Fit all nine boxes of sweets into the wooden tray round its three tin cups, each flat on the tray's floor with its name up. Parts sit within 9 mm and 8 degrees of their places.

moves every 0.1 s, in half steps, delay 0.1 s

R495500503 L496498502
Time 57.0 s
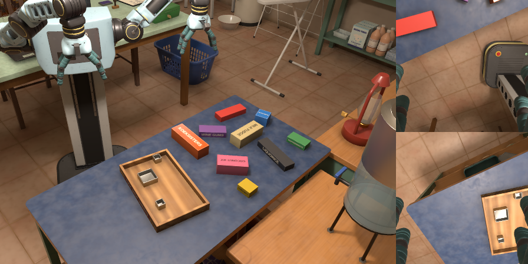C538 R417641497500600500595500533111t519434631i519566631m481566631r481434631e364618543 L507648570500600500405500467111t519566631i519434631m481434631r481566631e483609641

B503503499
B510509497
B519518494
B528527491
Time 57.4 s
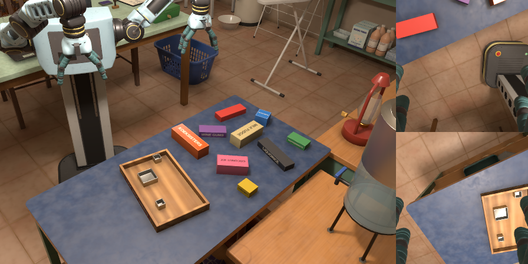C538 R419641494500600500595500532111t519434631i519566631m481566631r481434631e369619540 L511647567500600500405500468111t519566631i519434631m481434631r481566631e488609637

B535535488
B541540486
B544542486
B544542486
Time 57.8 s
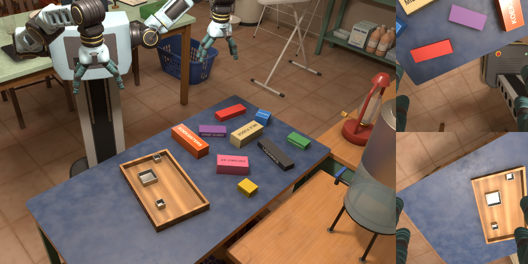C538 R438642481500600500596500528111t519434631i519566631m481566631r481434631e387619529 L532648549500600500404500472111t519566631i519434631m481434631r481566631e510609621

B542540486
B538536487
B532531490
B524524492
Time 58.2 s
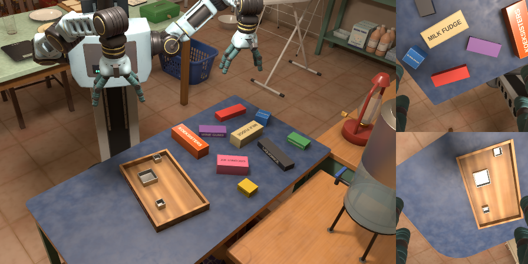C538 R453642467500600500597500524111t519434631i519566631m481566631r481434631e404618518 L549648532500600500403500476111t519566631i519434631m481434631r481566631e531609605

B515515495
B506506498
hold
hold
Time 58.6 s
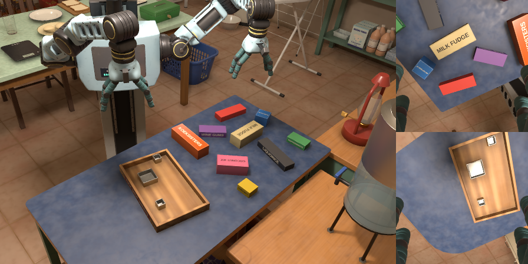C538 R456641464500600500597500523111t519434631i519566631m481566631r481434631e408618515 L553648528500600500403500477111t519566631i519434631m481434631r481566631e536609602

hold
hold
hold
hold
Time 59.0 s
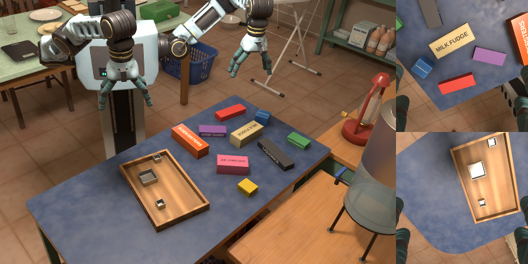C538 R456642464500600500597500523111t519434631i519566631m481566631r481434631e408618515 L554648528500600500403500477111t519566631i519434631m481434631r481566631e536609601

hold
hold
hold
hold
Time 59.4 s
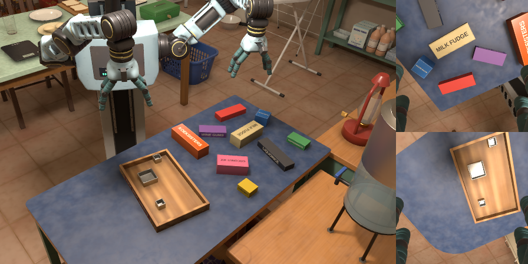C538 R456641464500600500597500523111t519434631i519566631m481566631r481434631e408618515 L553648529500600500403500477111t519566631i519434631m481434631r481566631e536609601

hold
R496506500502496499500
R493522495504486498500
R491546487508470498500
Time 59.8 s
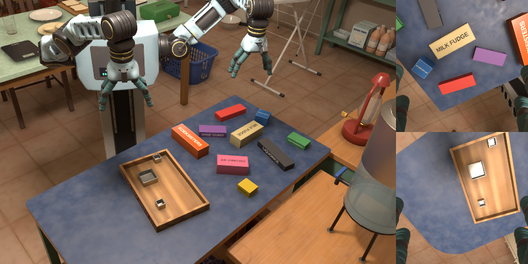C538 R456643464500600501597500526111t519434631i519566631m481566631r481434631e408619515 L553648529500600500403500477111t519566631i519434631m481434631r481566631e536609601

R490574480512450496500
R493602477514430493500
R495624480516412487500e456530453
R497642490516392479500e445538445
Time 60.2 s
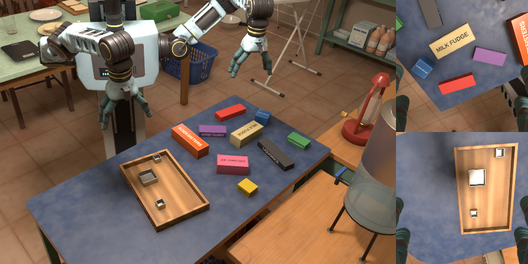C538 R455658460501600509582494557111t519434631i519566631m481566631r481434631e404621509 L553648528500600500403500477111t519566631i519434631m481434631r481566631e536609601

R504648504513376469500e436546440
R513646521506362459500e431552443
R522636538498352447500e423560445
R530616552488346437500e419566449
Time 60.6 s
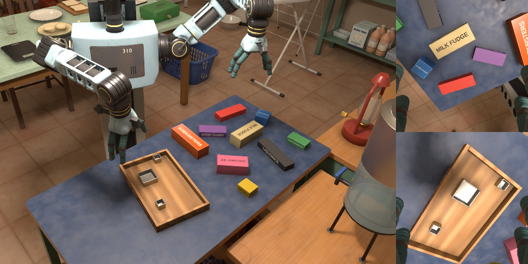C538 R458683462510597520517478596111t519434631i519566631m481566631r481434631e392629500 L553648528500600500403500477111t519566631i519434631m481434631r481566631e536609601

R536588563477344427500e412570454
R540558567464348420500e410574463
R539526565453358416500e408572472
R537498560444370414500e412568481
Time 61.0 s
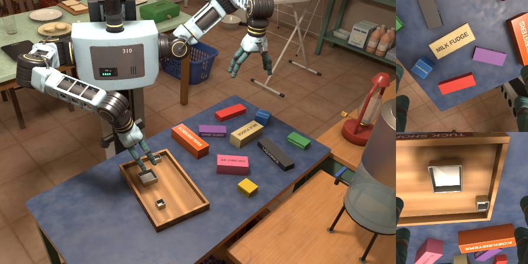C538 R465695472533592523432506573111t519434631i519566631m481566631r481434631e378641493 L553648528500600500403500477111t519566631i519434631m481434631r481566631e536609601

R530478552437386420500e417562490
R522464545436402425500e428554496
R516456537438420435500e437550500
R508456530444438446500
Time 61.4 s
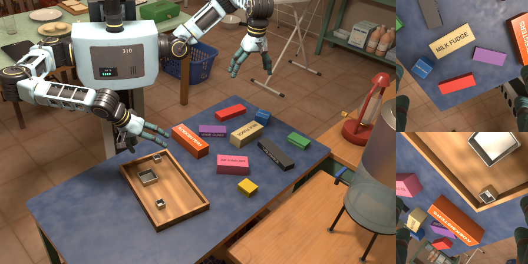C538 R470690480558579519418556514111t519434631i519566631m481566631r481434631e365650492 L553648528500600500403500477111t519566631i519434631m481434631r481566631e536610601

R504464522455456460500
R501474515470472472500
R499486507484486486500
hold
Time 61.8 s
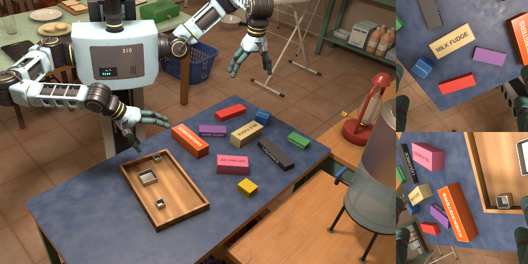C538 R471685483568571516430570485111t519434631i519566631m481566631r481434631e360653492 L553648528500600500403500477111t519566631i519434631m481434631r481566631e536609601

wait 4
R497498504
R496498504
hold
R495498503
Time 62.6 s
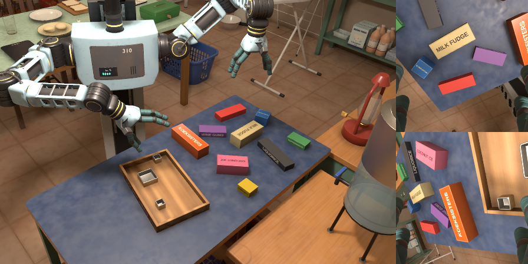C538 R471685483569571516431570484111t519434631i519566631m481566631r481434631e359653493 L553648528500600500403500477111t519566631i519434631m481434631r481566631e536609601

hold
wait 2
L499498503
L508498507498492501500
L528498515493480504500
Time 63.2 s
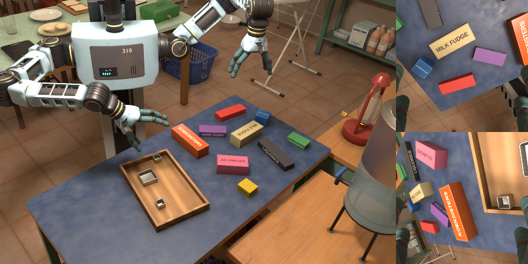C538 R471685483569571516431570484111t519434631i519566631m481566631r481434631e359653493 L553648528500600500403500477111t519566631i519434631m481434631r481566631e536609602

L555502529487464506500
L581510542483448511500e522542536
L605522557481432516500e530560543
L621544567481418521500e536576545
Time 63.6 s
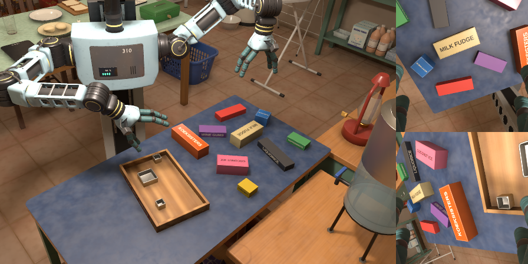C538 R471685483569571516431570484111t519434631i519566631m481566631r481434631e359653493 L563648533496600492410493457111t519566631i519434631m481434631r481566631e539616607

L630570571483408529500e539590541
L628600568488400535500e543604528
L617628555494398541500e544612512
L599654537504400543500e545618491
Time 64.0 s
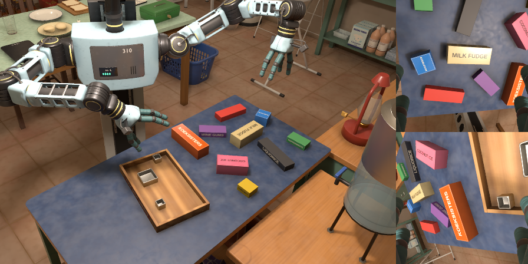C538 R471685483569571516431570484111t519434631i519566631m481566631r481434631e359653493 L585660544486596477447473419111t519566631i519434631m481434631r481566631e546632613

L580668512513404543500e544614467
L557668485522412540500e541606444
L540656460530420534500e536588424
L526630440537426524500e529566405
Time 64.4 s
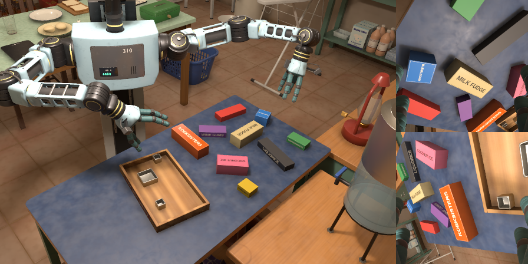C538 R471685483569571516431570484111t519434631i519566631m481566631r481434631e359653493 L598687546475593472504472404111t519566631i519434631m481434631r481566631e553650606

L521598431539432512500e520546398
L521564431540438500500
L526530436539444489500
L532498444536448482500
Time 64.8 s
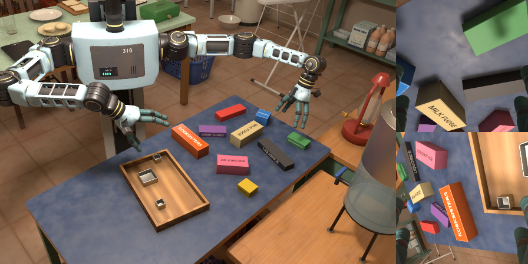C538 R471685483569571516431570484111t519434631i519566631m481566631r481434631e359653493 L602703535476596484541495409111t519566631i519434631m481434631r481566631e555656589

L536472455530452476500
L538456468524456472500
L535450480518462473500
L528452488513470478500
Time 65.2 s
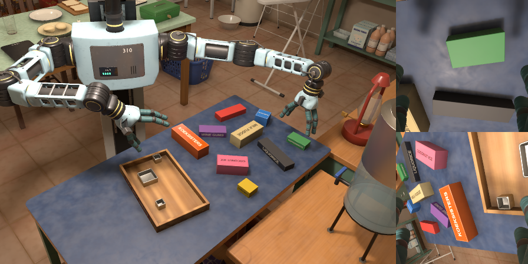C538 R471685483569571516431570484111t519434631i519566631m481566631r481434631e359653493 L609700528490599496564503423111t519566631i519434631m481434631r481566631e555656577

L520462495509480482500
Le497474486
Le498480496
Le497466504
